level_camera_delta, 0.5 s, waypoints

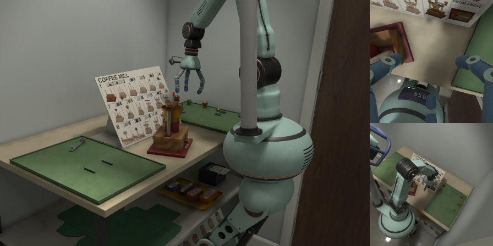R 34 364 1561, -3 99 -13, 78 11 61, 88, tips 0 -58 147, 42 24 147, -44 25 147. Base. Camera 563, 2 32 95, 100 -6 0

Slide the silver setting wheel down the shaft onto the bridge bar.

R510543613508506498467t500520492i486492487m514492489 B500500500
